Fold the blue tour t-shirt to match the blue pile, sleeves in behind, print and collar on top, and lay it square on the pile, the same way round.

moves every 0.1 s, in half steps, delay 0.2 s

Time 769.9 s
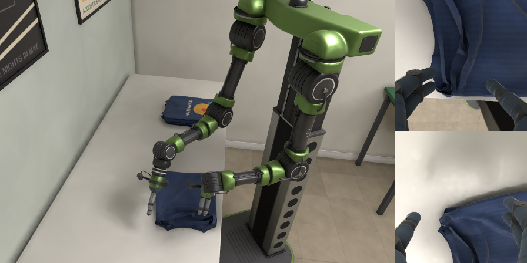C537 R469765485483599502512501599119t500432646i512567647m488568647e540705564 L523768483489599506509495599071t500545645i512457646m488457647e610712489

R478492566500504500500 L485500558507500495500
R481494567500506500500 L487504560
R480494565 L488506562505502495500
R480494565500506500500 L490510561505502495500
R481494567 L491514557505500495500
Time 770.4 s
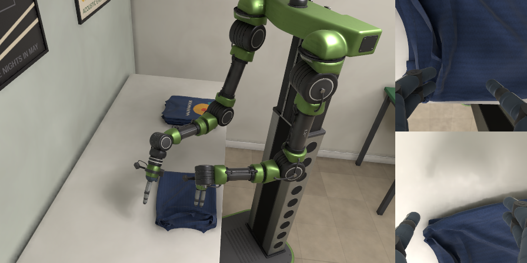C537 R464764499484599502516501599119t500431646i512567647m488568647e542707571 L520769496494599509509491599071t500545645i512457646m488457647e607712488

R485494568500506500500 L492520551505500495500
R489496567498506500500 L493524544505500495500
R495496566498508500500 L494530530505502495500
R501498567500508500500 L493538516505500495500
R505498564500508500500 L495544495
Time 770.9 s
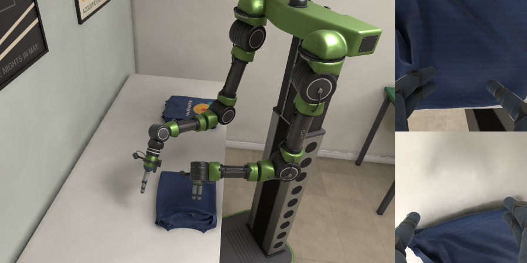C537 R460763513484599502520502598119t500431646i512567647m488568647e544709577 L517773507499599513509487599071t500545645i512457646m488457647e603712488

R508498562500508498500 L494544479502500498500
R515500562498510498500 L497532464
R525500562497512496500 L497520454
R534500558497514496500 L500510447
R542502555499514496500 L498506441498500500500
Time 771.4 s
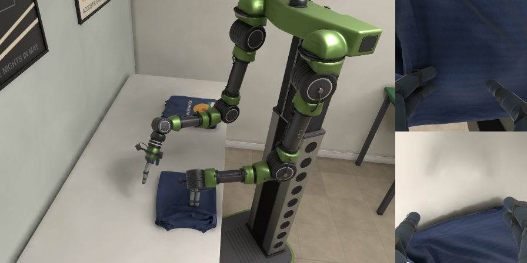C537 R462763526485599501526503597119t500431646i512567647m488568647e550711583 L516781504501599515509485598071t500545645i512457646m488457647e598712487

R547504550499516496500 L500504437496500499500
R550504547499516496500 L497502435
R552504545497516496500 L497502433494500499500
R555504540497516496500 L497502433
R558504535499518496500 L499500433494500501500
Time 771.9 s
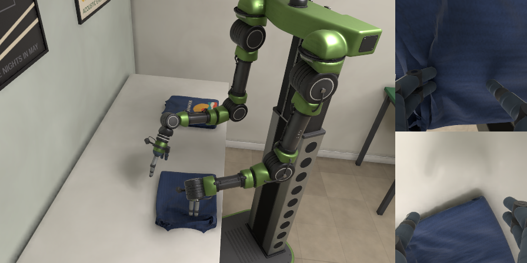C537 R471764537488599501537503593119t500431646i512567647m488568647e561712589 L515783491501599513509486599071t500545645i512457646m488457647e596712486

R561504529499518496500 L499498435493500504500
R562506522499518494500 L501488445489500506500
R561508518499516494500 L501476455487502509500
R562510514499516494500 L501464475485506509500
R563512510499516494500 L499458494488510511500
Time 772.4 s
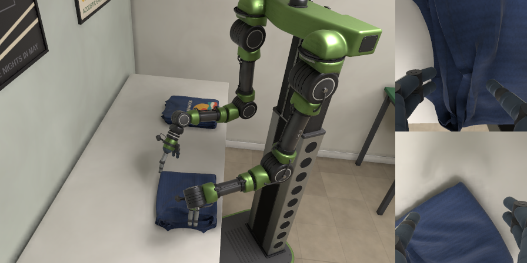C537 R483765544491600501548503588119t500431646i512567647m488568647e574712595 L515782477499600508510492599071t500545645i512457646m488457647e593711484

R562516506497516495500 L496454513489516508500
R556516503497516495500 L493456524493520507500
R543514502499512496500 L495464527495520505500
R529508500500508498500 L496474523498514502500
R516504499 L499486515
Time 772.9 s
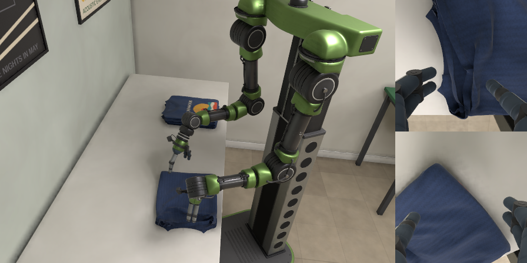C537 R495768545495600501558502581119t500431646i512567647m488568647e583710601 L514773477493600501519500598071t500545645i512457646m488457647e596712485

hold
R504500499
L502498502
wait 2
R510500498500498500500t500508500i500492500m500492500 L494498509500504500500
R517500495500494498500t500511500i500489500m500489500 L487498517498508500500
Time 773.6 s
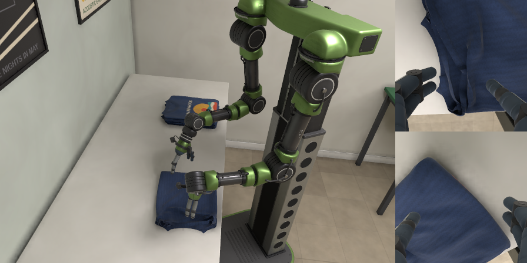C537 R498769545496600501560502580119t500431646i512567647m488568647e585709603 L513771480493600501524501597071t500545645i512457646m488457647e596712485

R529500490500490498500t500511500i500489500m500489500 L475498527498514498500
R536500485500488498500t500510500i500489500m500490500 L470500533497516496500
R540500484500486498500t500511500i500489500m500489500 L465500538499518496500
R542502484500486498500t500503500i500498500m500498500 L465502540499520496500
R542502484500486498500t500514500i500490500m500489500 L464502542499520496500
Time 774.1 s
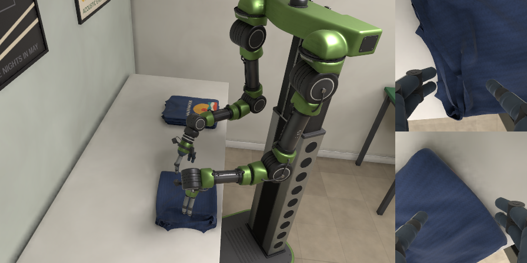C537 R502769544497600500557501582093t500444646i512554647m488555647e586709604 L510771484493600501530502595071t500545645i512457646m488457647e592711485

R542504484500486498500t500500499i500499500m500500499 L464502542500520498500
R542506484500486498500t500512499i500489500m500490500 L463502540500520498500
R542508484500486498500t500498500i500501500m500501500 L465504540500520498500
R541510482500486498500t500498500 L463506540499518496500
R541514482500486498500t500495500m500503500 L465510540499518496500
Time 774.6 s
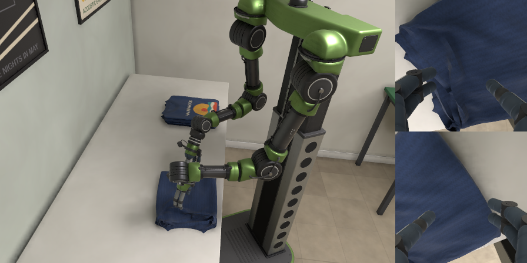C537 R510770540498600500548501588073t500455646i512545647m488546647e587707609 L502772492496600500544501590071t500545645i512457646m488457647e582709485

R540520484499486496500 L465514538499518496500
R538528484499488496500 L470520535500516498500
R529536490500492498500 L478530525500512498500
R517544495 L489540515
R507548496500498500500 L495544505
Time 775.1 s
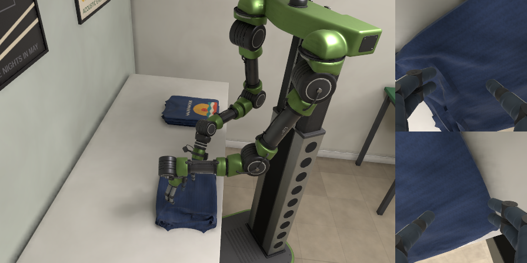C537 R518774536500600500539500592076t500453646i512546647m488546647e587707612 L494774500499600500555500583071t500545645i512457646m488457647e570705487

R504546497 L500544502
R502538500 L502536500
R502526500 L502526500
R502514500 L502514500
L502506500
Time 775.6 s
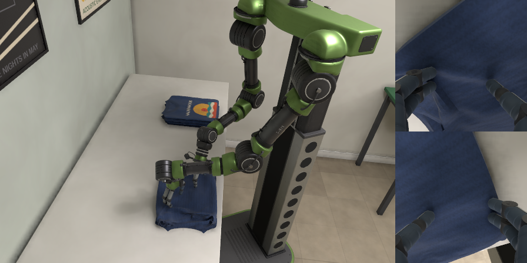C537 R520783535500600500537500593076t500453646i512546647m488546647e585707612 L492783502500600500558500582071t500545645i512457646m488457647e565703488

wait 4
Ri500500499
R502500500m500500499
L504498499
hold
hold
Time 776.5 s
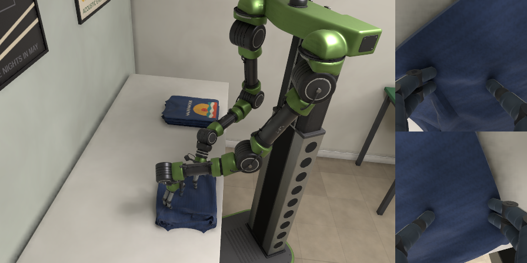C537 R520785535500600500537500593076t500453646i512546646m488546646e585707612 L492785502500600500558500582071t500545645i512457646m488457647e564703488

Ri500500501
Rm500500501
hold
R502500500 L502500500
R502502500 L502502500
Ri500501500
R502502500 L500504500
hold
R502502500 L502504500
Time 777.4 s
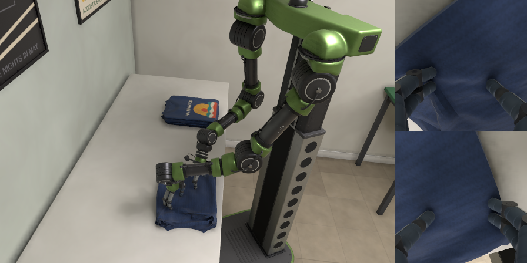C537 R520785535500600500537500593076t500453646i512546647m488546647e585707612 L492785502500600500558500582071t500545645i512457646m488457647e565703488

L502502500i500500501
R502502500 Lt500499500
R502502500i500501499m500500499 Li500499501
hold
L502502500i500499500
Rt500499500m500501500 Lm500501500
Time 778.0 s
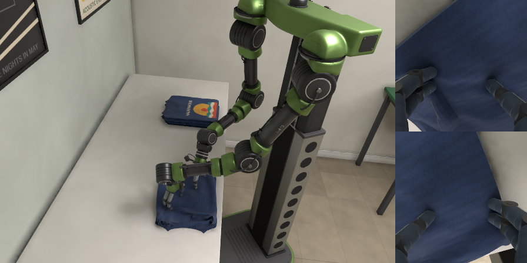C537 R520786535500600500537500593076t500453646i512546646m488546646e584708612 L492786502500600500558500582070t500544645i512457647m488457647e564703488

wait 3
R496502503500494500500i500501501m500500501 L504502497500496500500t500499501
R491504506498488500500 L507502493500490500500
R487504509498484500500 L508504490500484500500
R485502509500482500500 L510502490500482500500
R485500507500482502500 L510502490500480500500i500498500
R485502507500480502500 L512502489500480500500
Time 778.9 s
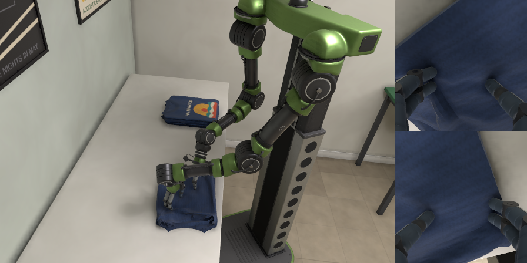C537 R519786536500600500532500595077t500452646i512547647m488546647e585708610 L493786501499600500554501584070t500544646i512458647m488457647e565703487

R487502507500480500500 L512502489500480500500
R485502507500480500500 L513504491500480498500
R485502505500480500500i500499500 L513502491502480498500t500500499m500500499
R487502505500480500500i500499500m500501500 L515502491502482500500
R487502505500480500500t500501500 L515504491500482500500
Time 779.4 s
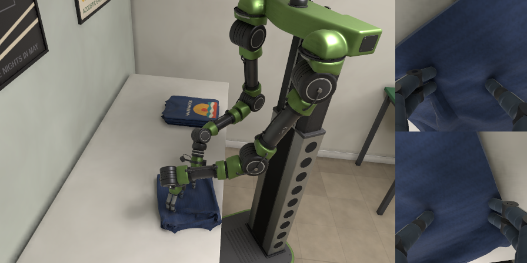C537 R516786537500600500519500598077t500452646i512547647m488546647e584709606 L494786499499600500542501591070t500544646i512457647m488457647e570705487

R487502505500480502500 L515504491500480500500
R487502505498480502500 L515502493500480500500m500500501
R487502505498482500500 L517502493500480500500
R486502503500480500500i500501500 L517502493500480500500
R486502503500480500500 L517504493500480500500
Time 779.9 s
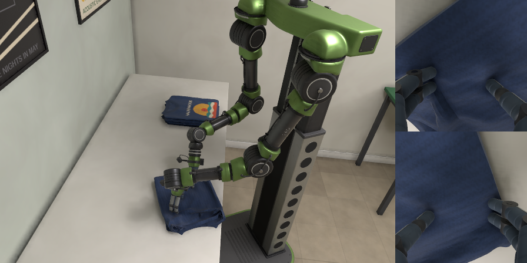C537 R513786538500600500505500600077t500452645i512546647m488546647e583710603 L497786497500600500529500596070t500544645i512457647m488457646e575707486

R486502501500480500500 L517504493500480500500
R488502500500482500500 L517504495502480498500
R492502502500486500500 L515502495502486498500
R496502501
L506504499500496500500i500499500
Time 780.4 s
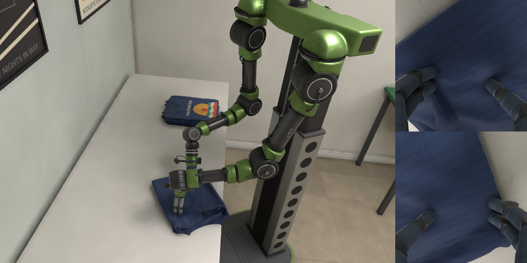C537 R510786539500600500491500600077t500452645i512547647m488546647e580710600 L499787496499600500516501599070t500544645i512457647m488457647e580709486

Lt500499501
Ri500499500
hold
hold
hold
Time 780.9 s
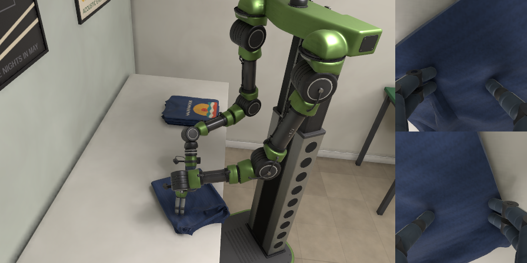C537 R509786539500600500488500599077t500453645i512546646m488546647e579711599 L500787496499600500512500599070t500544646i512457646m488457647e582709486

R498504500500494502500 L510504498502494498500t500499500
R492504502498488502500 L516504497502488498500
R490504502498482502500 L520504496502482498500
R488502500500480500500i500500501m500501500 L522504496502480500500
R490502500500480500500 L522504496500480500500
R489502498500480500500 L522504496500480500500t500499499
R489502498500480500500 L522504496500480500500
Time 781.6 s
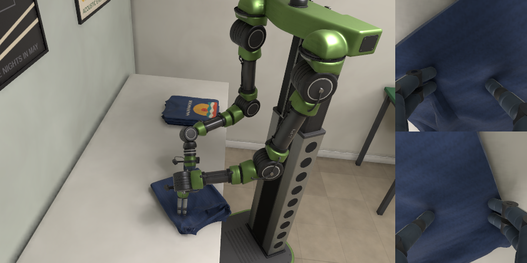C537 R507786539499600500480500598077t500453645i512546647m488546647e577711598 L502786495500600500504500600070t500544646i512457646m488457647e585710486

R489502498500480500500 L522504498502480498500
R489502496500480500500 L524502497502480498500i500499501
R491502496500482500500t500501500i500500499 L524502497502480500500t500500501
R491502496498482500500 L524504497500482500500
R493502495498480500500m500501500 L524504497500482500500
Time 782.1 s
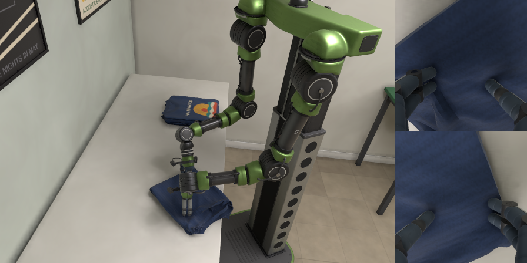C537 R505786538500600500466500594077t500453645i512546647m488546647e573712595 L506786494500600500490500599069t500543645i512457646m488457647e591711486

R493502495500480500500 L524504499500480500500
R493502495500480500500 L524504499502480500500
R493502493500480500500 L524504499502480500500t500500499
R493502493500480500500 L524502499502480500500
R495502493500480500500 L526504499500480498500
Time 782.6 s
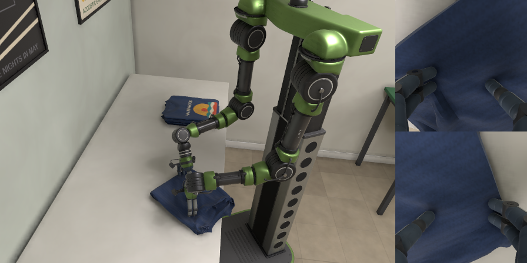C537 R503786537500600500454500589076t500453645i512546646m488547646e569712593 L510786494500600500476500597070t500544646i512457647m488457647e598712487

R495502493500480500500i500500501 L526504499500480498500
R495502493500480500500 L527504501500480500500i500498500
R496502491500482500500 L525502501502480500500
R496502491500480500500t500499500 L527504501502480500500t500500501m500499500
R496502491500480500500 L527504501502480500500
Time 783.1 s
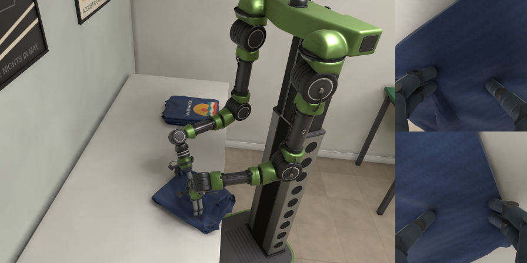C537 R501786536500600500442500581077t500453645i512547647m488547646e565712591 L514786494500600500463500593070t500544645i512457647m488457647e604712488

R498502490500480500500 L527504501500480500500
R498502490500480500500 L527502503500482500500
R500502488498480500500 L527502503500482500500
R500502488498480500500 L529504502502480500500t500499500
R500502488500482500500m500500501 L527504503502480500500
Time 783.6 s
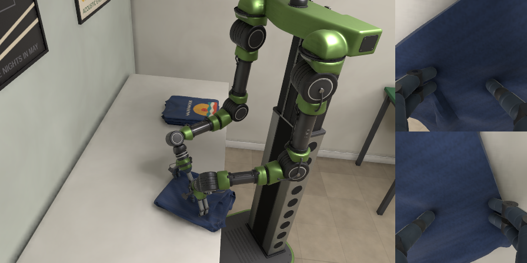C537 R500786533500600500431499572077t500453645i512547647m488547646e561712589 L519786494500600500451500587070t500545646i512457647m488457647e611712489

R500502488500480500500i500499500 L529504504502480500500
R502502487500480500500 L527502505500480500500i500498500
R502502487500480500500m500499500 L529504504500480500500
R504502487500482500500 L527504505500480500500
R504502487500480500500 L529504504500482500500
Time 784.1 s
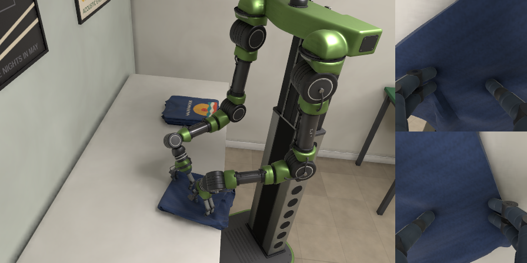C537 R500786531499600500422499562077t500453645i512546647m488547647e558712587 L524786494500600500439500579070t500544646i512457647m488457647e618711489

R504502487500480498500 L527502505502482500500
R504502487500480498500t500499501 L530502506502480500500
R505502487500480500500i500500499 L530504506500480500500
R507502484500482500500 L530504506500480500500
R506502489500486500500 L522502506500486500500
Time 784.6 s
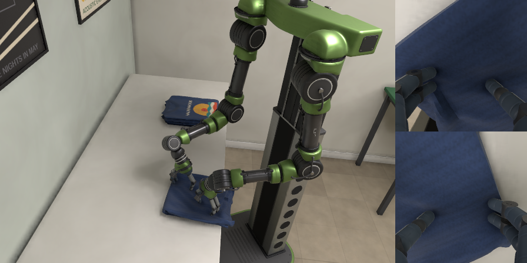C537 R500786528500600500414500551077t500452646i512546647m488546647e555712584 L529786495500600500429500570070t500544646i512457646m488457647e625710490

L515502503
Rm500501500
Rt500500499i500500501 L504504501t500499499
hold
hold
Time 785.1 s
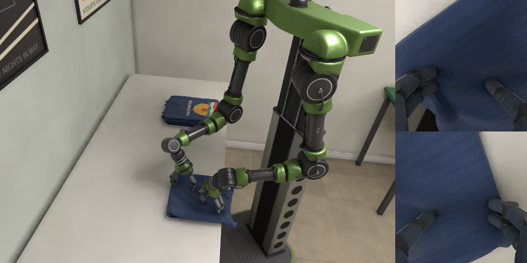C537 R501786526500600500410500543077t500452646i512546646m488546647e554711583 L533786496500600500423500563070t500544646i512457646m488457647e630709489

hold
hold
hold
Lt500500501
Ri500501500 Li500499501
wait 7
Li500498500
hold
Rt500500501
Rm500500499
hold
L504502501
R502490500 L504490501
R502474502m500500501 L504474501
R503452504500502500500 L500452500
R502434510500506502500 L497434496500496502500i500499500
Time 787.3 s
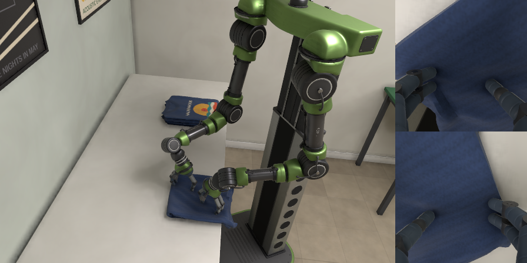C537 R501785526500600500410500543077t500452646i512546647m488546646e554711583 L533786496501600500423500563070t500544646i512457647m488457647e630709489

R504428522499516504500t500500499 L490428492501494504500i500501500
R505430534499528504500 L485432487501490504500
R506442542499534504500i500499500 L480442482501488506500
R506454542499536506500 L480454482501488506500
R505468536499530504500 L483468485501490504500
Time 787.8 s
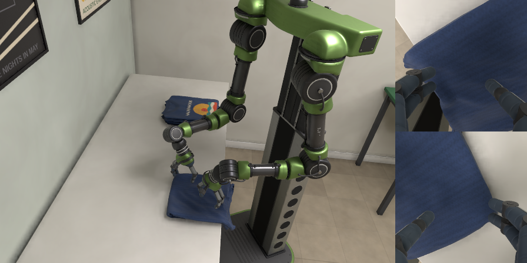C537 R501772530498600500415498552077t500453645i512547647m488546647e558712586 L531773494499600501420499560070t500544646i512456647m488457647e632709490

R505480527501524504500 L487478488501492504500
R504488518500514502500 L493488493
hold
hold
hold
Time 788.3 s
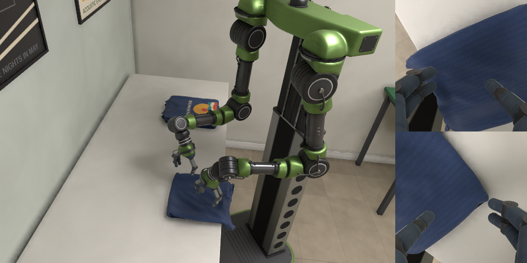C537 R502767536495600500426496567077t500452645i512546647m488546647e566712591 L528767491496600501417496555070t500544646i512456647m488457647e630709491

hold
B499501499
B495504495
B488510489
B480518482
B473524475
B467530469
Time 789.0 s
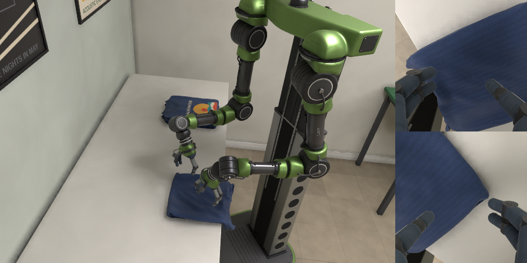C537 R504767537495600500427496568077t500452645i512546647m488546647e570712591 L529767492496600501418496556070t500544646i512456647m488457647e632709490

B461535464
B457540460
B454543456
B452545453
B451546452
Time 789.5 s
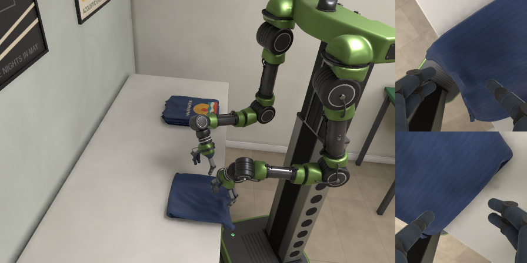C537 R528767540495600501436496577077t500452645i512546647m488546647e599712586 L547767492496600502425496566070t500544646i512456647m488457647e649709477

B450546453
B451545454
B453544455
B457541458
B461536462
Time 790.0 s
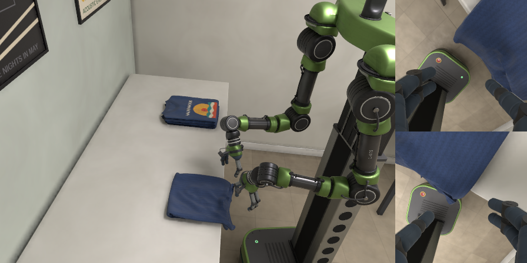C537 R561767539495600502450496587077t500452645i512546647m488546647e639712572 L571767488496600502438496578070t500544646i512456647m488457647e669709456

B466531468
B471526473
B478519479
B485512486
B493506494
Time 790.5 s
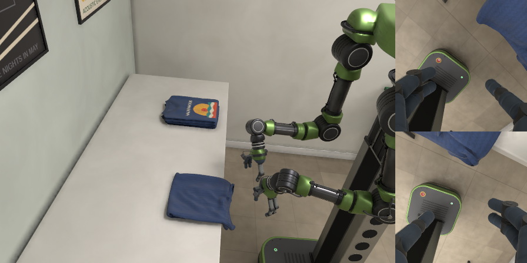C537 R586766533495600503463496593077t500452645i512546647m488546647e668712556 L589767482496600503449495586070t500544646i512456647m488457647e682709437

hold
hold
hold
hold
hold
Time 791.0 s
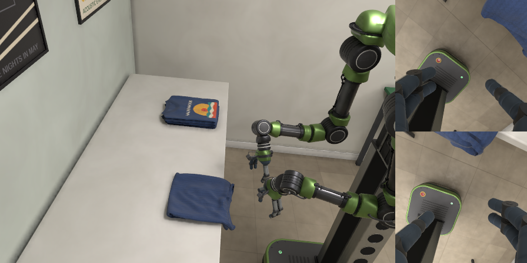C537 R590767533495600503465496594077t500452645i512546647m488546647e673712553 L592767481496600503451495587070t500544646i512456647m488457647e684709434

R504498499501496504500t500499500i500502500m500501500 L503498495501506504500t500502500i500499500m500498500
R500500502499490506500t500497500i500503500m500503500 L497500495500514508500t500506500i500495500m500494500
R495504507500484510500 L492504491500524510500m500495500
R494506509501480514500m500502500 L489506488499532515500
R494506509501478516500 L487506486499536516500
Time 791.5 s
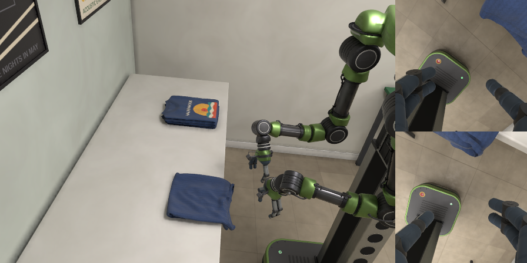C537 R590767533494600502463495593079t500452645i512547647m488547647e673712553 L592767481495600503454495589074t500546646i512455647m488455647e684709434

R496506509502478518500 L489506484497538517500
R496504509501476516500 L489504484497538517500
R496506509503476516500 L489504484497536517500
R496506509503476516500 L489504486495536517500
R495506507503476516500 L489506486495536517500
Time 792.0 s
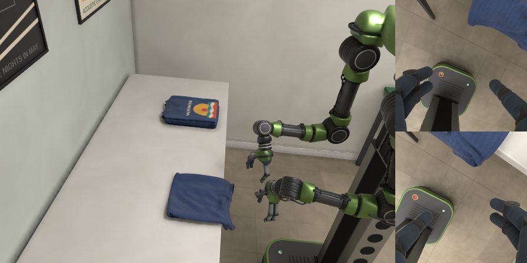C537 R588768535483598501450490586082t500450645i512549647m488549647e675712553 L589768478485599505478492597081t500549646i512452647m488452647e685709436

R494506509503476516500 L489506486493538516500
R494506509503476516500 L489506486495538515500
R494506509503476514500 L487506486493538516500
R494506509503478514500 L487506486493538516500
R493506507505478513500 L487506488491538514500
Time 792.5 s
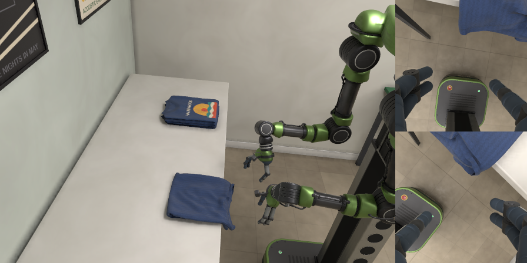C537 R586769536471596499437482575082t500450645i512549647m488549647e678712553 L586770475475596507506495600081t500549646i512452647m488452647e684709438

R494506509505476513500 L489506488491538514500
R496506509504476511500 L489506488490538512500
R496506509504476509500 L489506488490538512500
R496508509504476509500 L487508488490538510500
R494508509506476509500 L489508488490538510500
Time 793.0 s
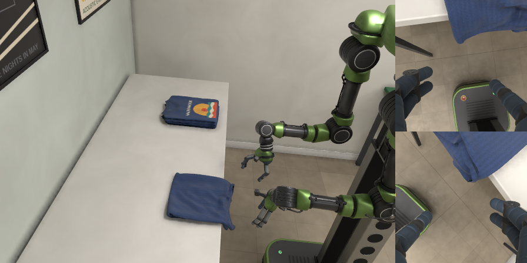C537 R585771538463593496427474563082t500450645i512549647m488549647e679712552 L583771472466594510534503594081t500549646i512452647m488452647e681710440

R494508509505476507500 L487506488488538511500
R491506508505476507500 L488506490487538509500
R493506507503474505500 L488506490487538509500
R494506509505474505500 L488506490489538506500
R494506509503474504500 L488508490489538506500
